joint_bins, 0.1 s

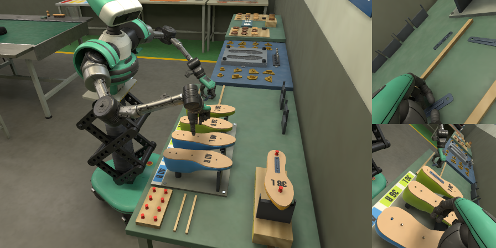R joints 64 53 -31 71 98 -103 -74, 525 -353 176, 2 1 -100, 4 100 1, 58, tips 15 10 124, 24 83 125, 6 83 125, -10 40 66, -21 39 60. L joints 64 67 -81 117 42 -47 45, 482 202 -4, 0 0 -100, -95 32 0, 4, tips 17 -33 106, 18 -60 107, 6 -44 69, -10 -40 61, -21 -39 56. Torso joints 234. Base. Camera 712 -1235 802, -21 80 -56, 97 23 -3

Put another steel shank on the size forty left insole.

128 128 128 128 128 128 128 154 128 128 128 128 128 128 128 128 128 128 128 128 128 128 128 130 129 130 131 131 125 127 0 128 128 128 128 128 128 128 128 127 128 128 127 127 128 127 128 128 128 128
